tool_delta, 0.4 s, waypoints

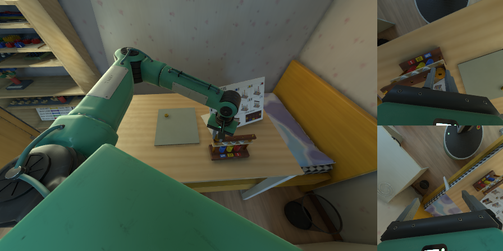R 517 196 21, 0 100 0, -89 0 45, 110. L 136 495 327, 0 100 0, -89 0 46, 24. Base. Head 27 51. Camera 658, 0 78 63, 100 0 0

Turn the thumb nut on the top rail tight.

R500500499500500500500 L500500500499501597476 B500500500 E499500
